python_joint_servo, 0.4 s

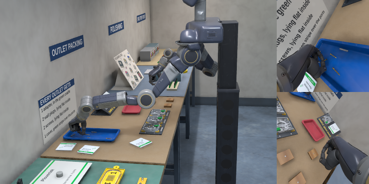R joints -65 -47 94 106 75 -77 -45, 347 -396 127, 1 0 -100, 87 49 0, 0, tips 17 39 106, 19 51 108, 6 43 69, -10 41 61, -21 40 55. L joints 16 49 -12 34 40 -59 -57, 667 239 17, 0 0 -100, -80 60 0, 0, tips 18 -38 106, 19 -52 108, 6 -44 65, -10 -42 57, -21 -41 52. Torso joints 632. Base. Camera -10 1887 756, 20 -94 -28, -98 -19 -4
right.servo_j([-1.138, -0.826, 1.648, 1.855, 1.304, -1.342, -0.777])
right.gripper.move(0.000)
right.move_thumb(0.017, 0.039, 0.106)
right.move_index(0.019, 0.051, 0.108)
right.move_middle(0.006, 0.043, 0.069)
right.move_ring(-0.010, 0.041, 0.061)
right.move_little(-0.021, 0.040, 0.055)
left.servo_j([0.281, 0.864, -0.206, 0.590, 0.691, -1.031, -0.989])
left.gripper.move(0.000)
left.move_thumb(0.018, -0.038, 0.106)
left.move_index(0.019, -0.052, 0.108)
left.move_middle(0.006, -0.044, 0.065)
left.move_ring(-0.010, -0.042, 0.057)
left.move_little(-0.021, -0.041, 0.052)
torso.move(0.632)
base.move(0.000, 0.000, 0.000)

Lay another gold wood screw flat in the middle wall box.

right.servo_j([-1.137, -0.826, 1.648, 1.855, 1.304, -1.342, -0.778])
right.move_thumb(0.018, 0.041, 0.105)
right.move_index(0.019, 0.050, 0.106)
right.move_ring(-0.010, 0.042, 0.061)
left.servo_j([0.288, 0.849, -0.214, 0.662, 0.676, -1.077, -0.953])
left.move_thumb(0.018, -0.042, 0.104)
left.move_index(0.020, -0.049, 0.106)
